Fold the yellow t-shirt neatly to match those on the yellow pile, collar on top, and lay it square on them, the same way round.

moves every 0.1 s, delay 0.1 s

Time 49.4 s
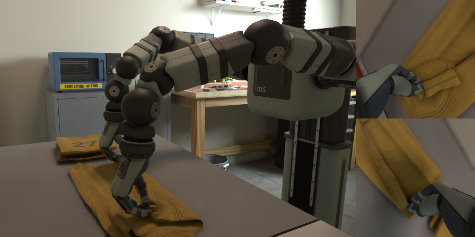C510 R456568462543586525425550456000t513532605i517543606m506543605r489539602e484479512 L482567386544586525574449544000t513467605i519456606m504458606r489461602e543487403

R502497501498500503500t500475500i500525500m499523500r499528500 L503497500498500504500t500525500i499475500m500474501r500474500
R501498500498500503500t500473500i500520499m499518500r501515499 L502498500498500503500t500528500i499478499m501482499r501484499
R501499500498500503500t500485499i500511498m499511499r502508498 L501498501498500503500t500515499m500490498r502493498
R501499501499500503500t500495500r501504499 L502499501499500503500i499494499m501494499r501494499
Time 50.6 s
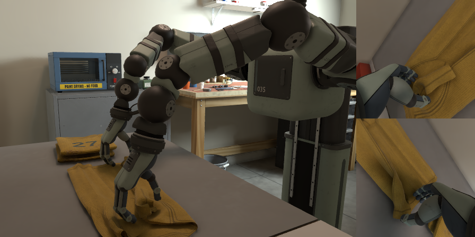C510 R456567462531594518419535453051t513507605i518571605m503571605r490571602e484476520 L482566386531593518580464548051t512492605i517428605m503430605r490429602e550480395

R501499500498499503500 L501498500498500503500
R500498500498500504500 L500499500498500504500
R500498500497500505500 L499499500497500505500
R498498499496500506500 L498499498497500506500
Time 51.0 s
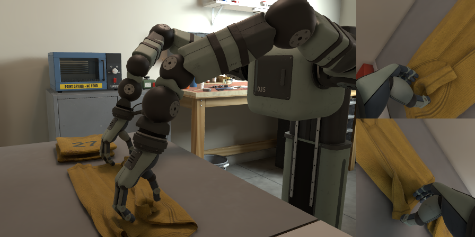C510 R456567462527595516418531451051t513507605i518571605m503571605r490571602e484476521 L482565386527595516582469549050t512492605i518429605m503430605r490429602e551479394

R496498497496500507500 L496498497497500507500
R495499496496500507500e498505502 L494498496496500507500
R494499496496500506500e498506502 L493499495496500507500
R493499496496500506500e498505501 L492500495496500506500
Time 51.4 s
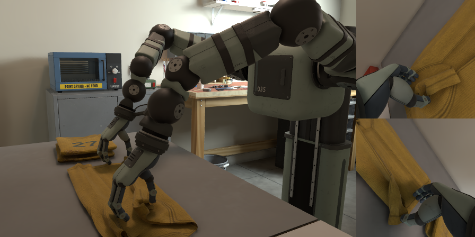C510 R454567460516598510416519450051t513507605i518571605m503571605r490571602e483476524 L479565384517598510584481550050t512492605i518429605m503430605r490429602e553478392

R493499496497500506500e499504500 L492499495496500506500
R493498495497500506500 L492499495497500506500
R493498495498500504500 L493499494498500504500
R493498495498500503500 L492498494499500503500
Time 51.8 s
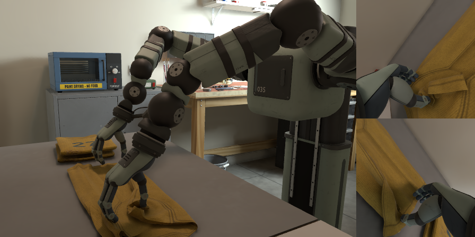C510 R450566458508600505414509449051t513507605i518571605m503571605r490571602e483478525 L475565382508600504586491551050t512492605i518429605m503430605r490429602e553479391

R493498495498500503500 L491499495499500502500
R492498495 L491498495498500502500
R491498495499500502500 L491497495498500503500
R491497495498500503500 L490498494499500503500
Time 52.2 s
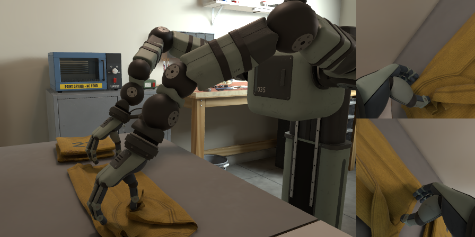C510 R446566455504600502414504449051t513507605i518571605m503571605r490571602e483478523 L470564379504600502586496551050t512492605i518429605m503430605r490429602e551481393

R491497495498500503500 L490498493499500503500
R493498496 L492498495
R498498498500500501500 L497498498499500501500
hold
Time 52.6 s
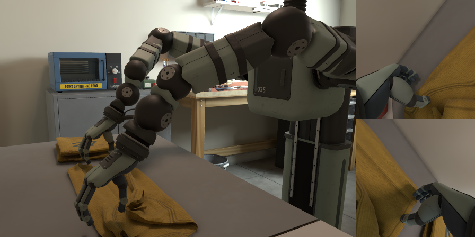C510 R442565453500600500414501449051t513507605i518571605m503571605r490571602e483479522 L466564376500600500586499551050t512492605i518429605m503430605r490429602e549483394

hold
hold
hold
R501500500
hold
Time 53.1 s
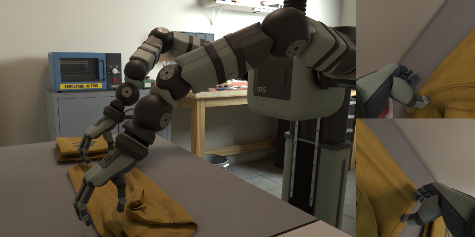C510 R442565453500600500414500449051t513507605i518571605m503571605r490571602e483479522 L465564376500600500586500551050t512492605i518429605m503430605r490429602e549483394

hold
R502499500
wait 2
R501494500499500501500t500498500i500503500m500503500r500503500 L501495501500501501500t500502500i500498500m500498500r500498500
R502488500498500503500t500494500i500506500m500506500r500506500 L500489501499502502500t500505500i500494500m500494500r500495500
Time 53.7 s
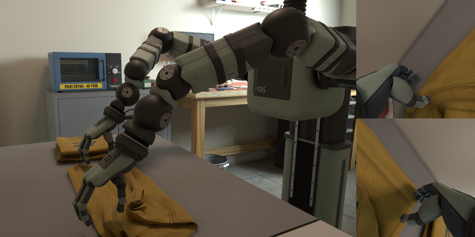C510 R442565453500600500414500449051t513507605i518571605m503571605r490571602e483479521 L465564376500600500586500551050t512492605i518429605m503430605r490429602e549483394

R503485500498500504500t500491500i500509500m500509500r500509500 L500486501498503503500t500508500i500491500m500491500r500492500
R503484501498500504500i500507500m500507500r500507500 L501485502498503504500t500508500i500492500m500492500r500492500e506495494
R503485501497500505500 L501486502498503504500
R504488500497500505500r500502500 L501487502498504505500
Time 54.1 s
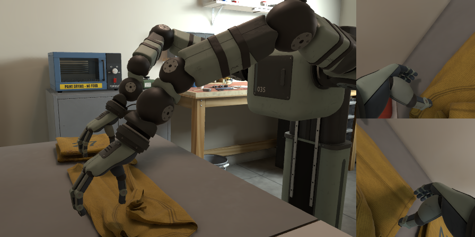C510 R442560453496600498414495449065t513501605i518578605m503578605r490578602e484476524 L465559376497600498588504548063t512498605i518422606m503422605r489422603e552480392

R506494501497501505500 L502491503498505505500
R509496503497501506500 L504495505498505505500
R515498505497501506500e499502508 L508496508498505505500
R519499507497501505500 L512497511498505506500
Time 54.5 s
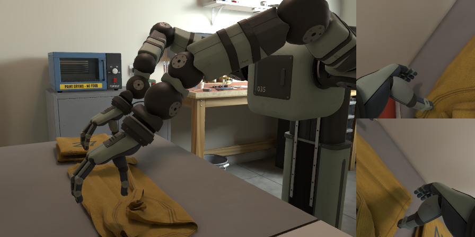C510 R444556453487599493415485450070t513498605i518580605m503580605r490581602e484474527 L465555378488599495590513541070t512502605i518419605m503420605r489419603e555477389

R523499510497502505500 L517497514498505506500
R525499511497502506500 L519497515499506506500
R524500510497502506500 L519498515499506506500
R521500509497502506500 L518499514498505505500
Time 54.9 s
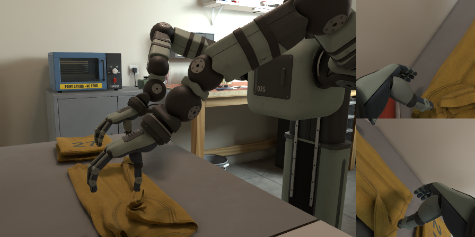C510 R453556457478597488415475453070t513498605i518580605m503580605r490581602e484474530 L471553384479597493592522533070t512502605i518419605m503419605r489419603e562473384

R518501507497501505500 L514500512498505505500
R514503506497501505500 L511502510499505505500
R511507504498502504500 L509506508499504504500
R509511503498502504500 L508510506499504504500
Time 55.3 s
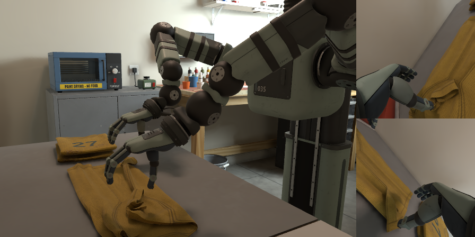C510 R460556460470594484417466457070t513498605i518580605m503580605r490581602e484474528 L477554389471595492592530525070t512502605i518419605m503419605r489419603e567472381

R508514502498501504500 L506513506500504503500e502514493
R507515502499501503500 L505513505500503503500
R505513503499501503500 L504512504499502503500
R504511502499501503500 L504510503499502503500
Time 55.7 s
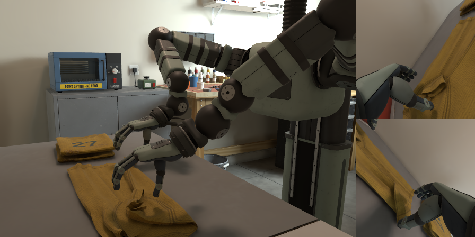C510 R463562461464592482418460460070t513498605i518580605m503580605r490581602e483479522 L479559391465594493592535520070t512502605i518419605m503419605r489419603e569477378

R503507501 L503506503
hold
hold
R502499501
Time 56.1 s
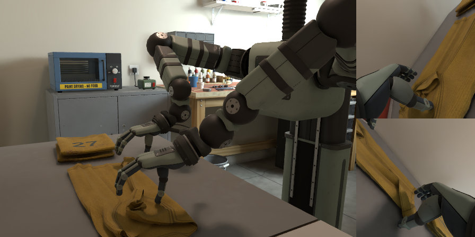C510 R464566462462591482418458461070t513498605i518580605m503580605r490581602e482483519 L480562392463593493591538518070t512502605i518419605m503419605r489419603e568479377

hold
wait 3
R503499500
hold
R502499501
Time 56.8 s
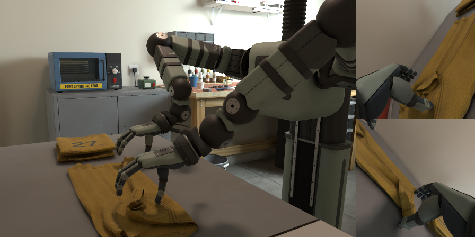C510 R464566462462591482418458461070t513498605i518580605m503580605r490581602e482483519 L480562392463593493591538518070t512502605i518419605m503419605r489419603e568479377

hold
R500500500 L500500500
R499501499 L498501500
R497501498 L496503500
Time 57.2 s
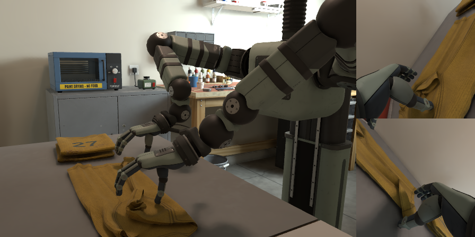C510 R464566462462591482418458461070t513498605i518580605m503580605r490581602e482483519 L479562392463593493591538518070t512502605i518419605m503419605r489419603e568479377

R496502498 L495503500500501500500
R494501497 L494503499
R493499497 L493502498
R493498497 L492501499
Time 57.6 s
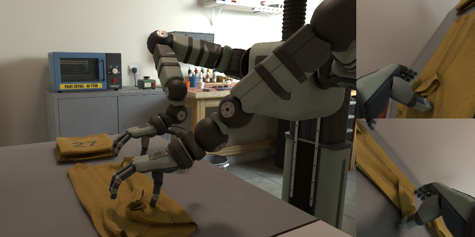C510 R461567460462591482418458461070t513498605i518580605m503580605r490581602e482482519 L477564391463593493591537517070t512502605i518419605m503419605r489419603e566481378

R493497497 L492500499
R493495497 L491499499
R493493497 L491498499
R493493498 L491497498
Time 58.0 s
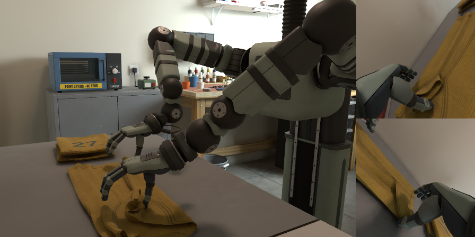C510 R457565459462591482418458461070t513498605i518580605m503580605r490581602e483479519 L472564391463593493591537517070t512502605i518419605m503419605r489419603e564482380

R493492499 L492497499
R494493499 L493496499
R494494499 L494495499
R495496499 L495495500
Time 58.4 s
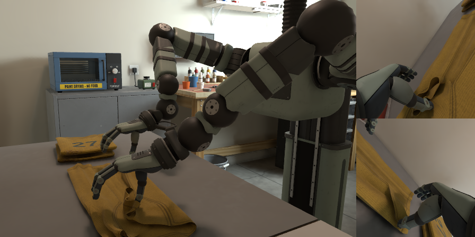C510 R454563458462591482418458461070t513498605i518580605m503580605r490581602e484476520 L468563390463593493591538517070t512502605i518419605m503419605r489419603e562483381

R496497499 L496495499
R497497500 L497496499
hold
L501499501
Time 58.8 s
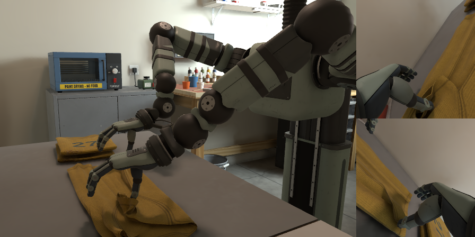C510 R452561458462591482418458461070t513498605i518580605m503580605r490581602e484474521 L466561389463593493591538517070t512502605i518419605m503419605r489419603e561482382

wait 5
R499500499 L499499499
R497500498500501500500 L497498498
R495500498 L496498497
R495501498 L496498496
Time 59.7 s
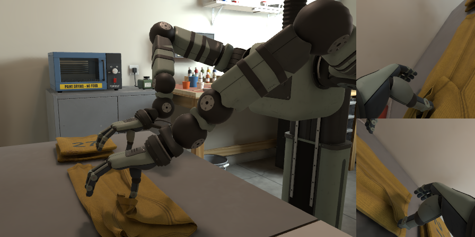C510 R451562457462591482418458461070t513498605i518580605m503580605r490581602e484475520 L466561389463593493591538517070t512502605i518419605m503419605r489419603e561482382

R494501498 L495499495
R493501498 L494499495
R492501497 L494499495
R492502497 L494499495
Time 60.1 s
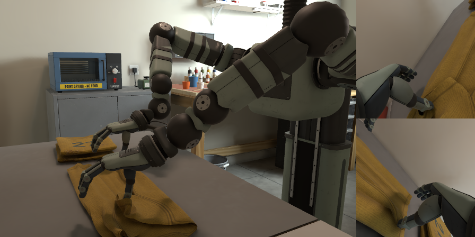C510 R448562456462591482418458461070t513498605i518580605m503580605r490581602e484475520 L463561387463593493591537517070t512502605i518419605m503419605r489419603e559483383

R493502497 L493500494
R493501497 L494501494
R494501498 L495502495
R494501499 L495502496
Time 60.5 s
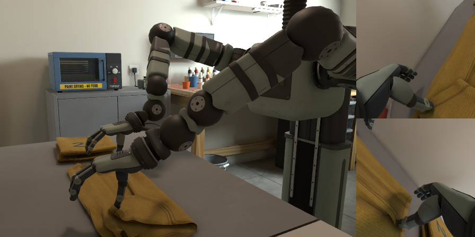C510 R444563455462591482418458461070t513498605i518580605m503580605r490581602e484476518 L460561384463593493591537517070t512502605i518419605m503419605r489419603e558485384

R495501499 L496501497
R496500498 L497500498
R498500499 L499500499
Re498505501
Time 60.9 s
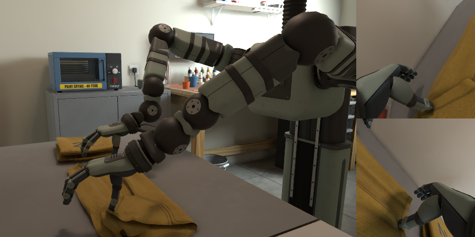C510 R441564454462591482418458461070t513498605i518580605m503580605r490581602e484476518 L457562382463593493591537517070t512502605i518419605m503419605r489419603e556487385

hold
L501499500
hold
Ri500498500m500498500r500498500 Lt500499500i500501500m500502500
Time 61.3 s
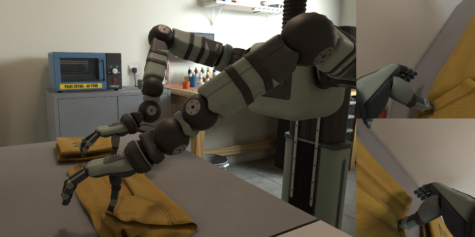C510 R441564454462591482418458461070t513498605i518580605m503580605r490581602e484477518 L457562382463593493591538517070t512502605i518419605m503419605r489419603e556487385

R497500499t500504500i500494500m500495500r500495500 L500497499t500495500i500505500m500505500r500504500
R492501498t500507500i500491500m500492500r500491500 L498495499500499500500t500492500i500508500m500508500r500507500
R491501497t500510500i500490500m500490500r500490500 L497494499t500490500i500510500m500510500r500510500
R492500498t500510499i500489500m500489500r500489500 L498494499t500489500i500510500m500511500r500511500
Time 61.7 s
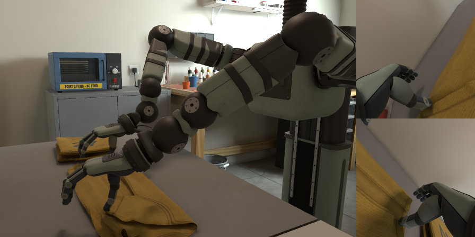C510 R438565453462591482418458461058t513503605i518573605m503574605r490574602e484477518 L456561382463593493591537517058t513496605i518426605m503426605r489424603e556487385

R495499498499499500500t500509500i500495500m500495500r500495500 L500494500t500489500i500510500m500507500r500511500
R496498498t500508500i500495500m500495500r500495500 L500494500t500497500i500505500m500505500r500504500
R497496499500499499500t499503500i500497500m500496500r500496500 L500493501500502499500t500497500i500504500m500504500r500504500
R498493500501499498500t500503500 L501493502500503497500t500501500i500501500m500501500
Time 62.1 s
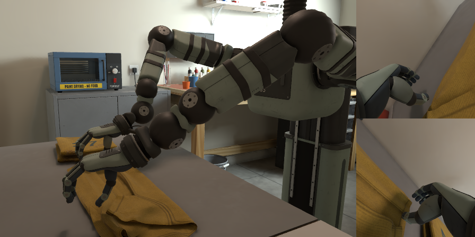C510 R436565452462591481418458461039t513514605i518565605m503565605r490566602e483478517 L456559381463593493591537517039t513487605i518436606m503435605r489434603e556486386

R499489500501499498500t500505499i500497499 L501493503500504497500t500493499i500505499m500502499
R500487500501498498500t500501500i500499500 L501492505500506496500t500499500i500501500m500501500
R500488500502496497500 L502492506500507496500t500497500i500501500
R500491501502495497500t500499500 L502493507500506496500t500501500i500498500
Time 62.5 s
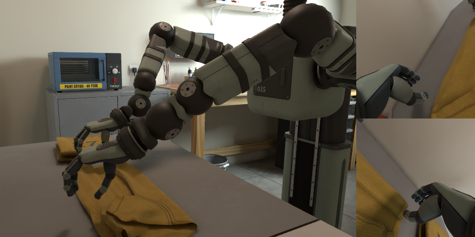C510 R435560452466592482418461458033t513517604i518562605m503563605r490563602e484475519 L456556383468595496594532510033t513484604i518439605m503437605r490437603e556483386

R502492502502492497500 L501493509500506496500
R504494503503490497500 L501493510500506496500
R506494505503489497500 L501494510500506496500
R508494505503488496500 L501495511500506496500
